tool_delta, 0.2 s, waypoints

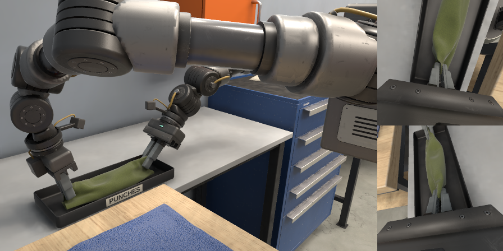R -107 380 759, -50 71 -50, -71 0 71, 7. L -259 380 606, 17 97 17, 71 0 -70, 6. Base. Camera 1267, 1 33 94, 100 -3 0

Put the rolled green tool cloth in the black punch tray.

R489493510499500501498 L497508513500500501498 B500500500
